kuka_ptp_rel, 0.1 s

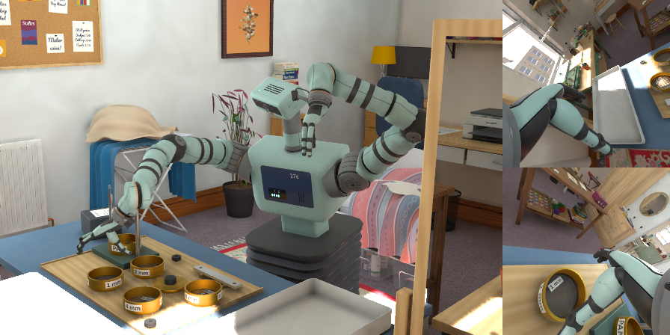R joints 119 36 -124 50 123 -88 125, 718 -252 917, 0 0 -100, 44 -90 0, 81, tips 12 -31 89, 18 110 90, 3 111 91. L joints 154 83 -89 106 146 -127 112, 450 238 1233, 0 0 -100, -96 -27 0, 81, tips 13 10 103, 18 -89 104, 3 -90 105. Torso joints 153. Base. Camera 1831 925 1557, -82 -52 -24, -53 85 1

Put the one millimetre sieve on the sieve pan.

R: PTP_REL {A1 -0.86, A2 -0.32, A3 -0.05, A4 -0.08, A5 -0.70, A6 0.82, A7 0.56}
